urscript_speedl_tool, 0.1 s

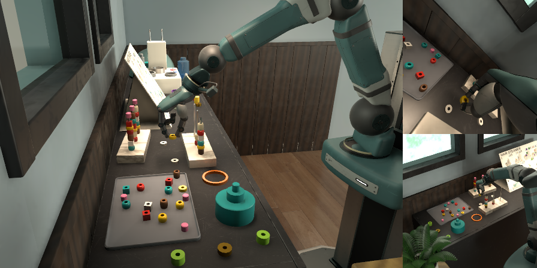R -83 359 856, 0 100 3, -100 0 -7, 5, tips 15 32 124, 16 62 125, 6 44 66. Base. Camera 454, 0 39 92, 100 0 0

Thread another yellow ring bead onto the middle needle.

speedl(in_tool([-0.100, -0.116, -0.188, 0.03, 0.01, 0.14]), a=5)
rq_move(255)
set_thumb([0.000, 0.000, 0.000])
set_index([0.000, 0.000, 0.000])
set_middle([0.000, 0.001, -0.014])
set_base([0.000, 0.000, 0.00])
